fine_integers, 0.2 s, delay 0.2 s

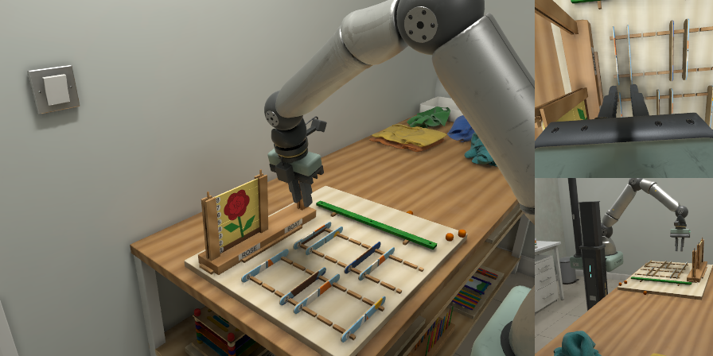R -2 -529 160, -27 -1 -96, -2 100 0, 20. Base. Camera 667 26 593, -65 -64 -40, -70 72 -2
-172,-52874,15978,292,-28643,40,1980,0,0,0

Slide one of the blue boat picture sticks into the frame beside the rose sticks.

-4842,-46272,11251,275,-28634,4,1980,-12,-1,0
